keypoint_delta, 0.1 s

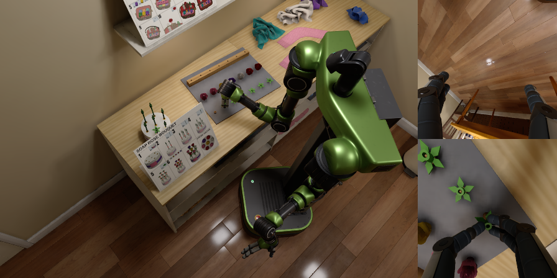R 104 1493 1026, 0 100 -3, -2 -3 -100, 3, tips 0 -12 142, 12 9 145, -12 9 145. L 250 1562 190, -30 88 -37, 94 33 2, 126, tips 0 75 145, 12 -74 147, -12 -74 147. Base. Camera 2367, 1 88 47, 100 -1 0

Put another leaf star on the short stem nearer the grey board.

R470479490500500495504500504t500513494i500488494m500487494 L500500500500500500500500500 B500500500
